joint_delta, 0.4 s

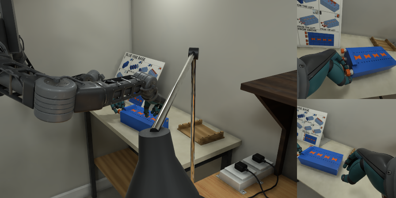R joints 72 54 -81 91 90 -43 19, 609 -184 144, -14 35 -93, 93 36 0, 20, tips 15 29 124, 24 64 125, 6 64 125, -10 40 66. L joints 11 26 -26 111 23 -66 76, 534 104 54, 9 -66 -75, -89 -40 24, 15, tips 15 -26 124, 16 -68 126, 7 -44 74, -10 -41 66. Torso joints 429. Base. Camera 271 -1178 595, 29 89 -34, 95 -31 0

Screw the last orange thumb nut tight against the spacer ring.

R500500500500500500500501t500500500i500500500m500500500r500500500 L499500500499498506499493t500496500i500505500m500500500r500500500 B500500500
